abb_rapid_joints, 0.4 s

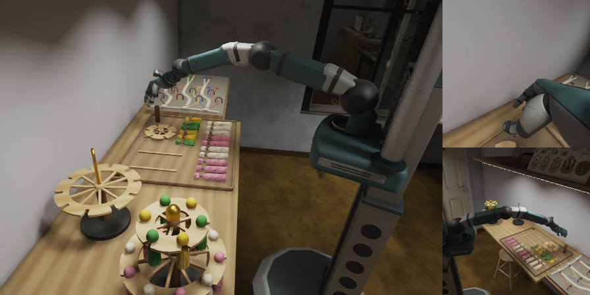R joints 0 71 42 20 44, 893 29 138, 28 42 -86, 83 -56 0, 20, tips 15 22 124, 15 71 126, 7 43 74. Torso joints 708. Base. Camera 67 991 658, 36 -78 -51, -89 -45 6
MoveAbsJ [0.3,71.1,42.1,20.5,44.1], vmax, fine, tool0;
g_MoveTo 19.9;
Set_thumb [15.1,22.4,124.5];
Set_index [14.9,71.4,125.5];
Set_middle [6.7,43.2,73.9];
Set_torso [708.1];
Set_base [0.0,0.0,0.0];

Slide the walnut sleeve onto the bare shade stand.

MoveAbsJ [5.5,74.4,36.7,22.6,44.2], vmax, fine, tool0;
g_MoveTo 20.1;
Set_thumb [15.2,22.5,124.5];
Set_index [14.9,70.9,125.5];
Set_middle [6.6,43.4,73.6];
